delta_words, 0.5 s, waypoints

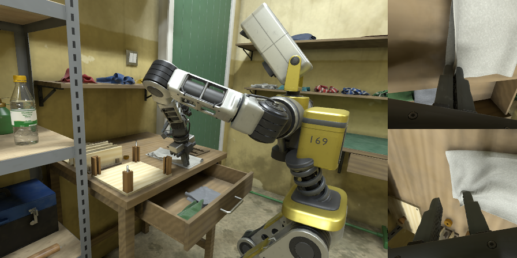R -125 270 1087, -50 86 10, 80 50 -33, 30. L -13 360 909, 19 94 27, 64 -33 69, 2. Base. Camera 1182, 1 22 98, 100 -6 0

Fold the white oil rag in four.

R left 6 down 5 near 7 tipaway 8 ccw 17 L right 0 tipaway 0 close 2 B500500500
